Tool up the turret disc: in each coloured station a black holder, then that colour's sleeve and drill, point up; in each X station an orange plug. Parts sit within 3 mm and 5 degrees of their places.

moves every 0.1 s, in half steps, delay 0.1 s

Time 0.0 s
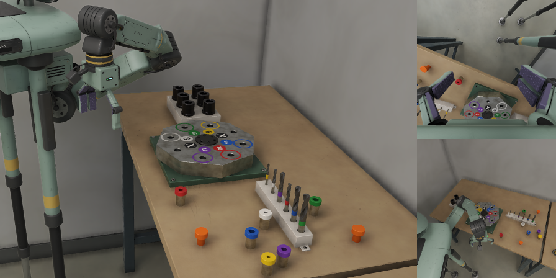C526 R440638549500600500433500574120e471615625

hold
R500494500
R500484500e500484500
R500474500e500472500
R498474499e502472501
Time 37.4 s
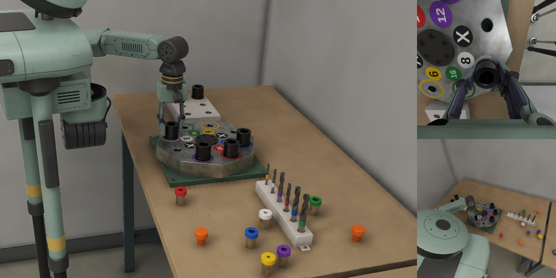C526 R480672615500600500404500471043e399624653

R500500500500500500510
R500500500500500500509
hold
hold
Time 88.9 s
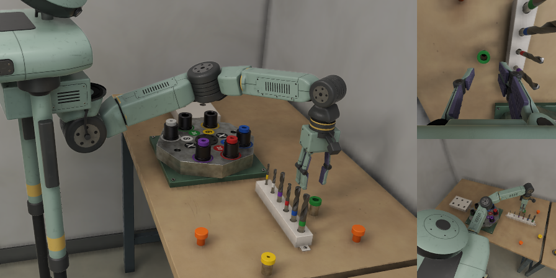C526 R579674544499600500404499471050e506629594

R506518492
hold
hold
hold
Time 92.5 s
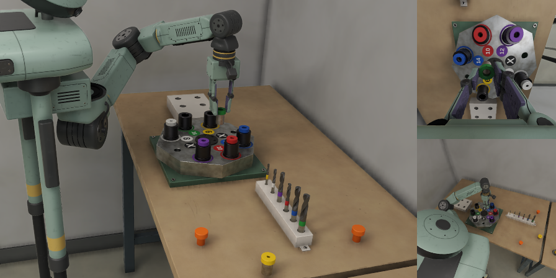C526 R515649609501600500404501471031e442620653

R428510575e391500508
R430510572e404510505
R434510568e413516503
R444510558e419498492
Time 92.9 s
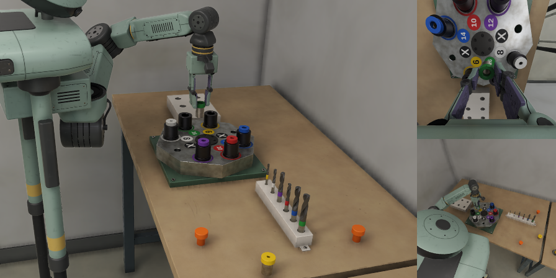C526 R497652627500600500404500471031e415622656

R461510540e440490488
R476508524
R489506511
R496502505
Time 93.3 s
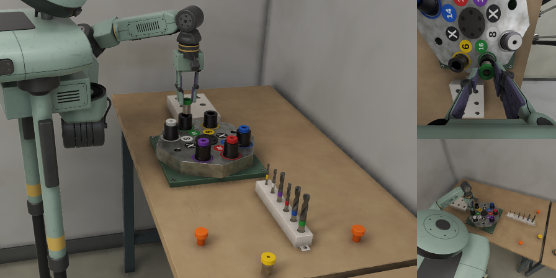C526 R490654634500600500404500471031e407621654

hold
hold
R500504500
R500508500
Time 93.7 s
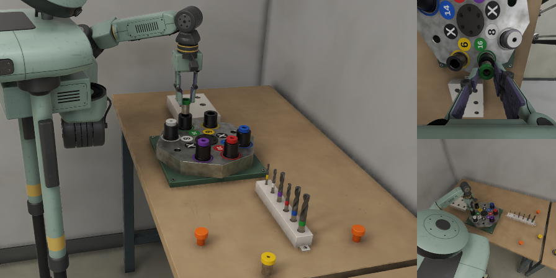C526 R490654634500600500404500471031e406622654

R500512500
R500516500
R500524500
R500532500
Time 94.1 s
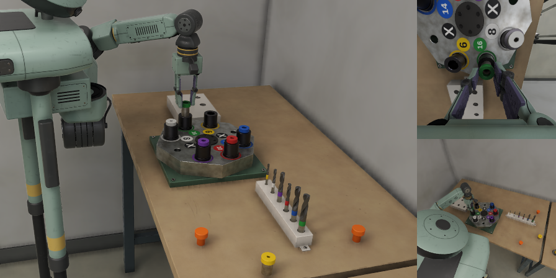C526 R490658634500600500404500471031e406623655

R500536500
R500534500
R500520500
hold
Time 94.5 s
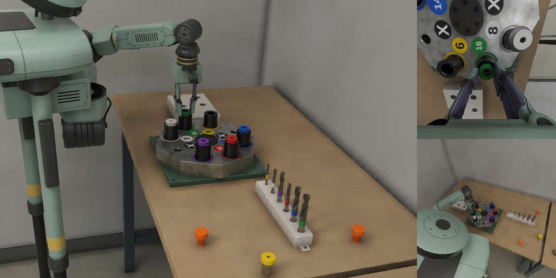C526 R490664634500600500404500471031e405627656

hold
R500500500500500500510
hold
hold
hold
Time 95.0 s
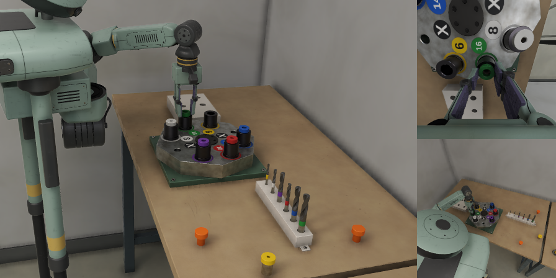C526 R490664634500600500404500470039e405627656

hold
hold
R500494500500500500504
R500480500
R503470490
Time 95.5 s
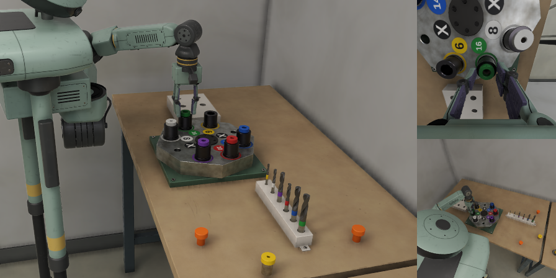C526 R490663634500600500404500470042e405626656

R510468472
R518474445500500500505
R528480423
R533486404
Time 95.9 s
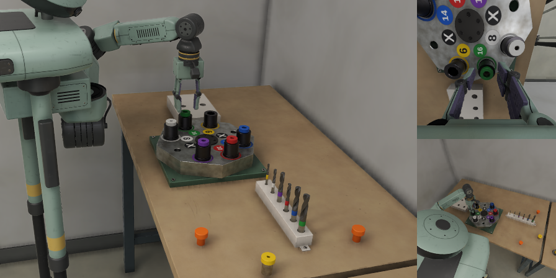C526 R492657627500600500404500470050e412620654

R536492393
R538496390
R540500389e594480488
R538504390e601494488
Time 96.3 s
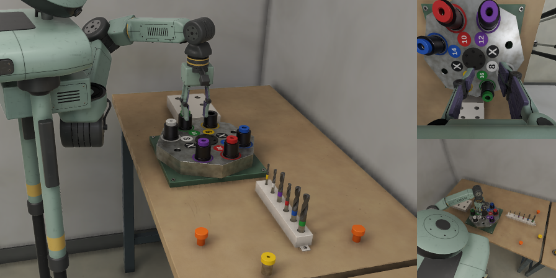C526 R499656608500600501404500470050e423614652

R540508389e614508485
R538510390e621516479
R538510390e620516470
R538514387e614504455
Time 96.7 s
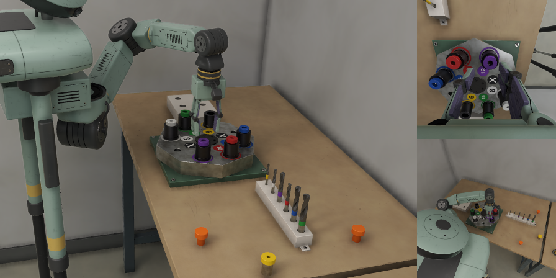C526 R508657582500600501404500470050e453615647

R538516387e613510447
R538518390e604508439
R538520390e602516433
R540522389e601522424
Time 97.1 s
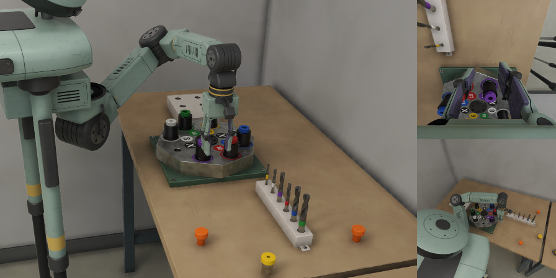C526 R516661559500600501405500470050e475616634

R540524389e590516418
R538524390
R540524389
R540524389
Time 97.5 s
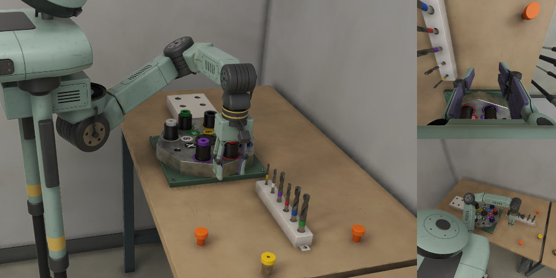C526 R523665539499600501404500470050e489618621

R540524391
R540522389
R541522387
R540524389
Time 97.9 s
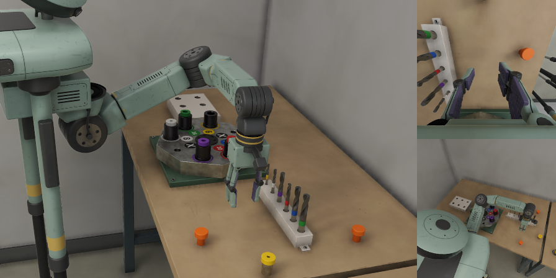C526 R532670513499600501405500470050e503619594

R541524390
R539520399
R535518408
R528518426
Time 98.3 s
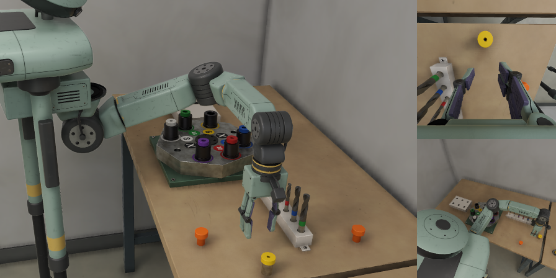C526 R539675491499600501405499470050e507623572

R521514451
R514510476
hold
hold
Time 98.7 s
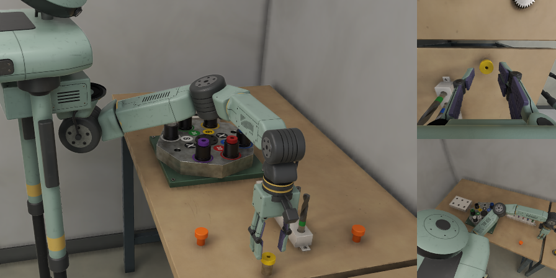C526 R543677481500600500404500470050e508625564

hold
hold
hold
R500514500
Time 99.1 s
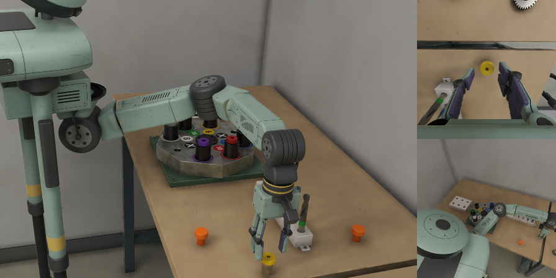C526 R543677481500600500404500470050e508625564

R500528500500500500460
R500528500500500500460
R500516500500500500460
R500506500500500500460
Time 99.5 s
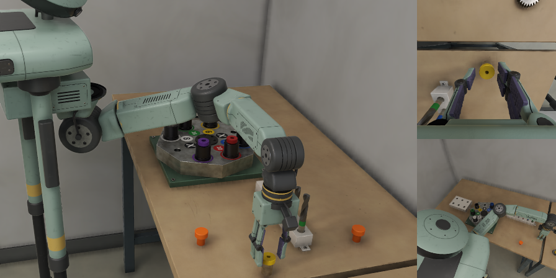C526 R543682481500600500404500470043e508627565

R500502500500500500461
hold
hold
hold
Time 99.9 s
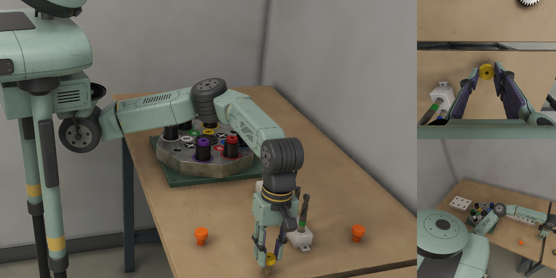C526 R543682481500600500405500470031e509627565

hold
R497480510
R495460522
R491448544
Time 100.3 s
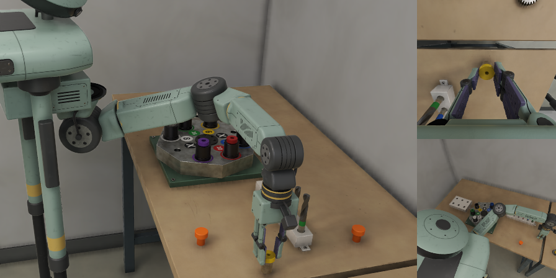C526 R543679483500600500404500470031e508625567

R488450564
R485456587
R481458602
R477462609
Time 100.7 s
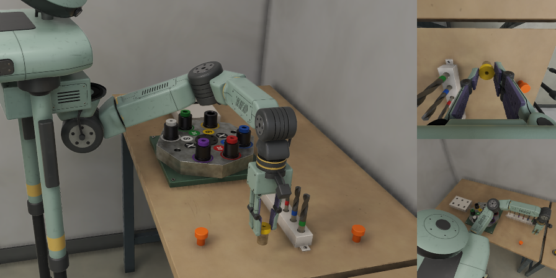C526 R539669500501600499405501470031e505619583

R477462612
R477464612
R477466612
R476466614
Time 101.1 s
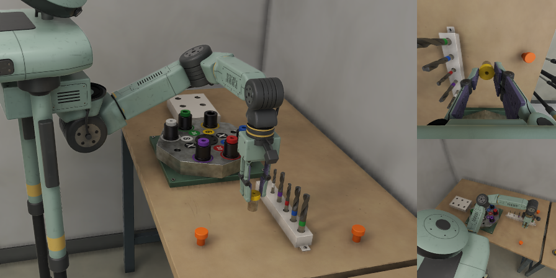C526 R534662523501600499404501470031e497616605

R479468611
R477468612
R479470611
R476470614
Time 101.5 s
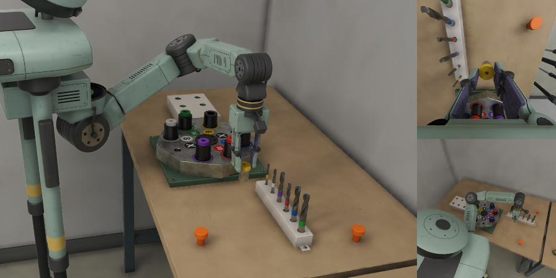C526 R530656546501600500404501470031e486615623

R477474612
R479476611
R479478613
R477482612
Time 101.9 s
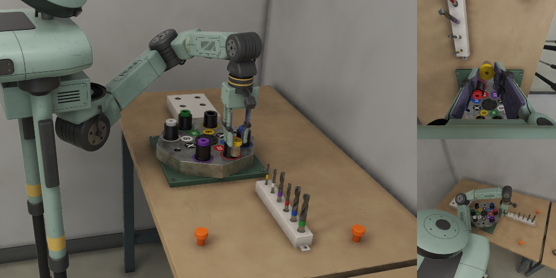C526 R526651566501600500404500470031e475616634

R477486612
R479490611e426512548
R479496611e419500541
R477500612e422508538
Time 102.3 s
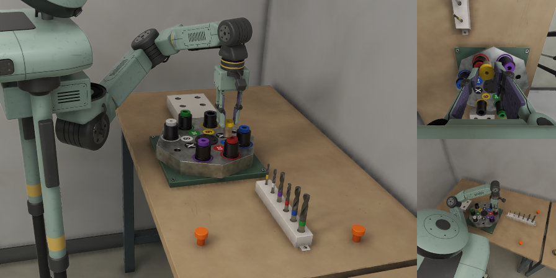C526 R520649592500600500404500470031e456619648

R476504614e418504532
R479506611e419498525
R479506611e427506521
R478508608e432504515
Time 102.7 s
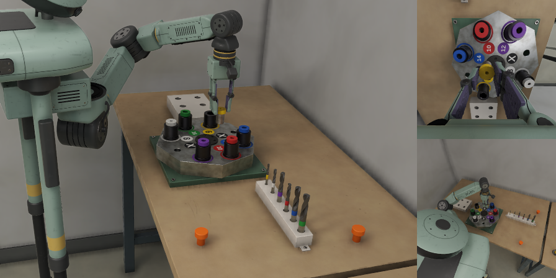C526 R516650612500600500404500470031e443620653

R478512608e434496509
R481512602e443500508
R483512586
R487512561
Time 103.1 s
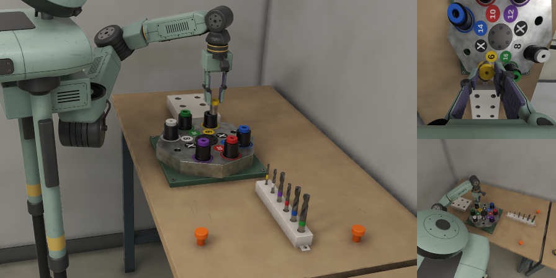C526 R511653636500600499404500470031e428622656

R493508538
R496504515
R499500504
R500500500
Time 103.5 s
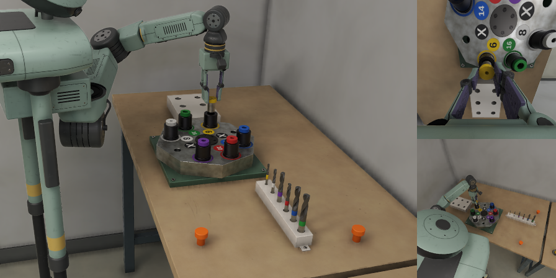C526 R510654641500600500404500470031e427624656

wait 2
R500502500
R500506500
R500512500e496498499
R500516500e490490497
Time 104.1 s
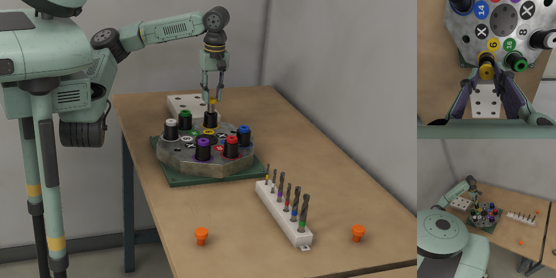C526 R510655641500600500404500470031e426624656

R498522499e487484494
R500530500e488494498
R500536500
R500534500
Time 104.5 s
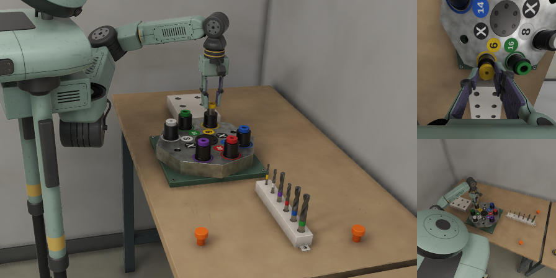C526 R510659641500600500404500470031e424622656

R500520500
R500506500
hold
hold
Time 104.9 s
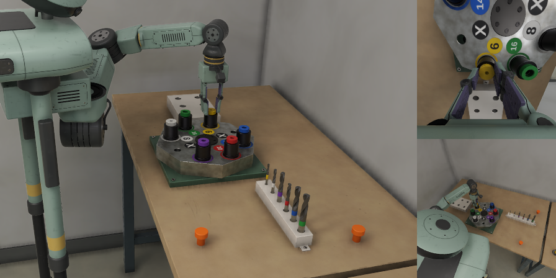C526 R510664641500600500404500470031e424624657

R500500500500500500510
R500500500500500500509
hold
hold
R502486497500500500505
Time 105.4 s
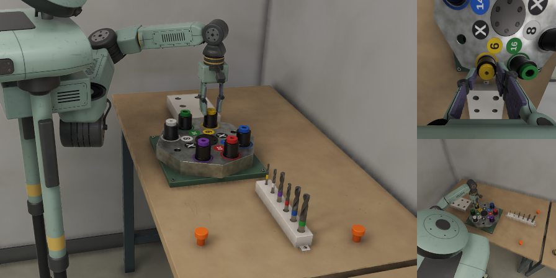C526 R510664641500600500404500470040e424624657

R505456491
R514442473500500500483
R528450446
R545470418
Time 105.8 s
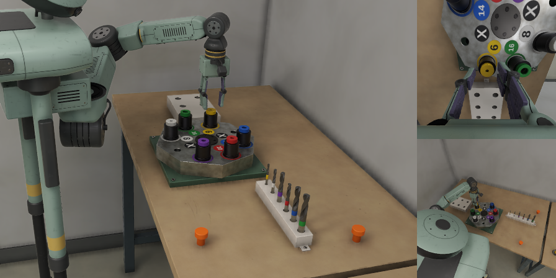C526 R512656637500600500405500470042e429619654

R550484404
R555494395
R554502393
R556508394499500502500
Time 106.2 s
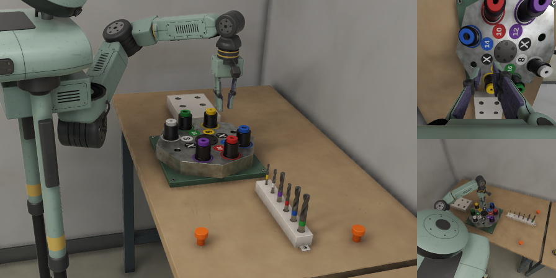C526 R523653617500600500405500470024e444614649

R555514395e594510472
R555518395e593518469
R553522397
R552520399
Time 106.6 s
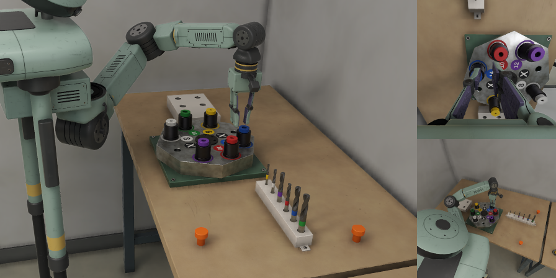C526 R533655598499600500404499470024e459615644

R553522394
R553524401
R547524412
R536522432
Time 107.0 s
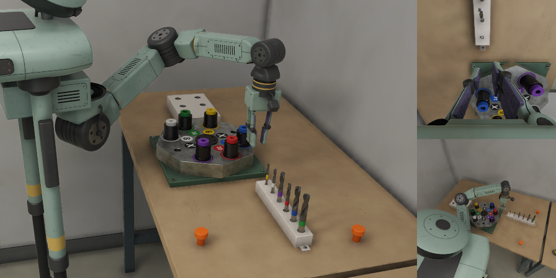C526 R544660577499600500405499470024e476615633

R524520453
R514516476
hold
R501502498500502500500
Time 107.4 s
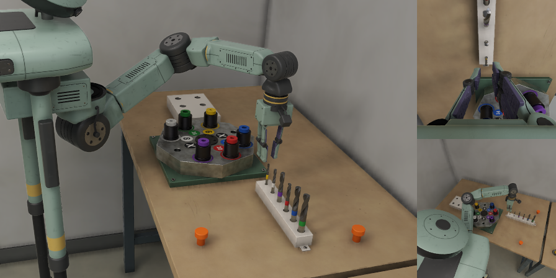C526 R549664566499600500405499470024e484616626

hold
hold
R499524502
R499546502
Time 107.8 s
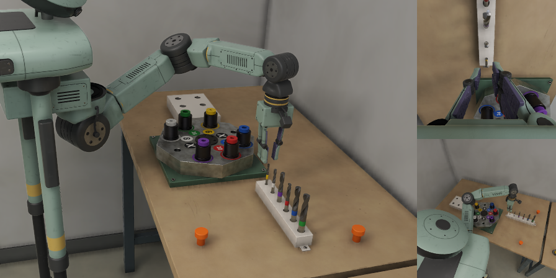C526 R550664566499600500404499471024e484616626

R500556500
R500550500499500502476
R500532500
R500518500
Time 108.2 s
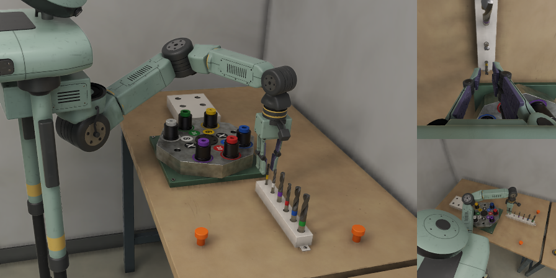C526 R550674566498600500404499471023e485621628

hold
R500502500
hold
hold
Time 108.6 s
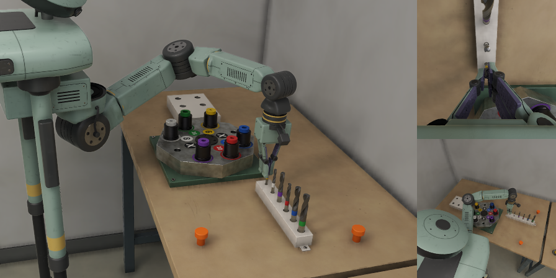C526 R550677566498600500404498471005e485622628

R500476500
R500452500
R500436500
R499434502
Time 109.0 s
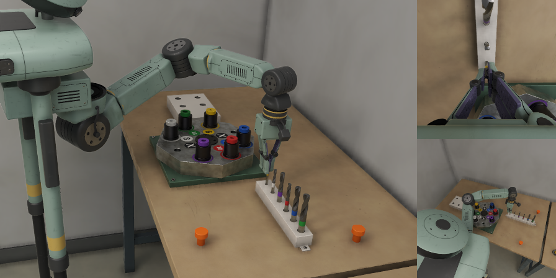C526 R549670566498600499404498471005e484619627

R492434517
R481432536
R469436562
R460442580500498500500
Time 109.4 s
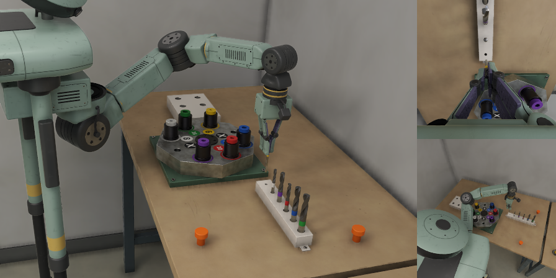C526 R548658569499600499404498471005e481614627

R451450594
R449458600
R449466600
R448470601
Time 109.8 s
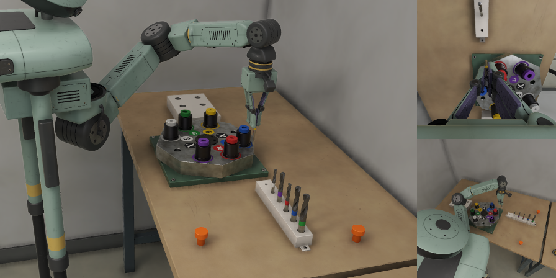C526 R537647590499600499404499470005e463611640

R448474601
R448480601
R449486600
R448490601
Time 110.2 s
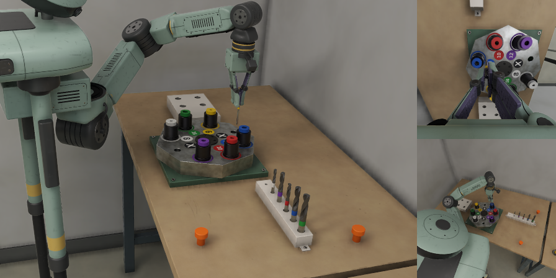C526 R527642608499600499404499470005e452612646

R448494601
R449498603
R454500591
R461502579e452510513
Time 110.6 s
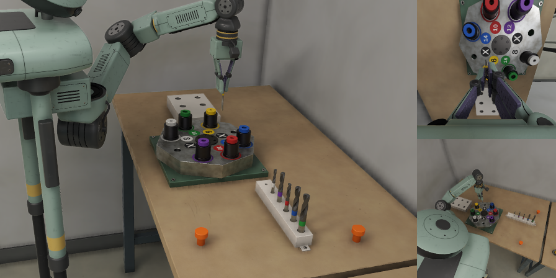C526 R517640629499600499404499471005e438616652

R471506556e461500505
R483510535e470492499
R493522515e477490497
R499528504e483496499
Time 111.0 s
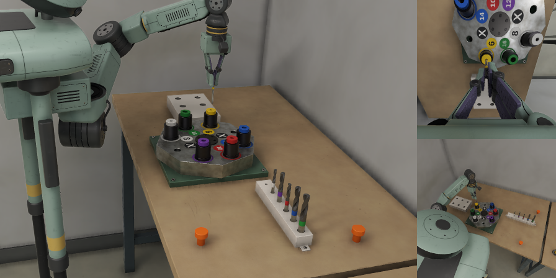C526 R510642642499600499404498470005e429617654

R500522500
hold
hold
hold
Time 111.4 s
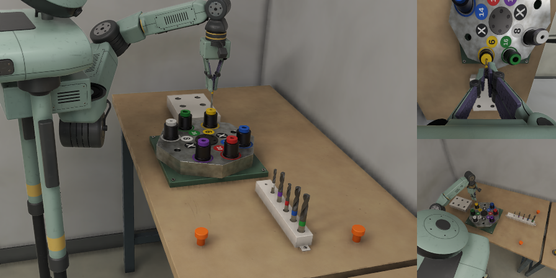C526 R510646642499600500404498471005e427617654

R500502500
R498508499
R498510499
R500512500
R500512500
